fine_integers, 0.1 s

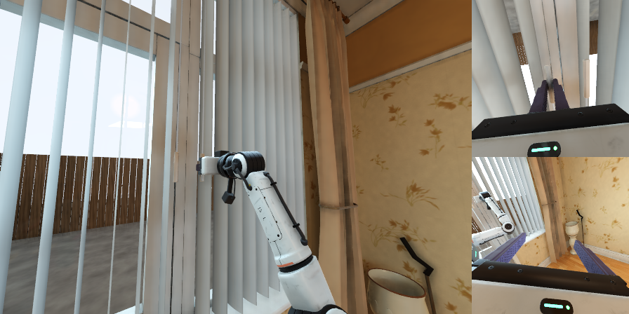R 329 -329 1140, 66 74 -15, 66 -66 -36, 128. L 334 619 1350, -4 100 0, -100 -4 0, 16. Camera 118 73 1335, 55 83 9, 83 -55 0
32852,-32851,114002,-18847,-4560,-13741,12800,33405,61889,134996,-12390,11921,12351,1562

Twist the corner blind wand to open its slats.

32834,-32863,114010,-18836,-4561,-13741,12800,33448,61894,134946,-13505,11139,13457,0
